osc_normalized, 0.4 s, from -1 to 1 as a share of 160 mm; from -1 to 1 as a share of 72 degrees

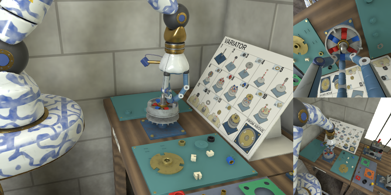R 515 42 919, -1 0 -100, 81 58 -1, 9, tips 0 -13 147, 13 8 147, -8 5 146. Base. Camera 205 -702 1265, 26 88 -40, 96 -29 0

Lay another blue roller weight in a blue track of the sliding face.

[0.003, 0.002, -0.104, -0.002, -0.006, 0.009, 1.00, 0.006, 0.000, 0.000, 0.001, -0.007, -0.006, -0.006, 0.000, 0.005, 0.000, 0.000, 0.000]
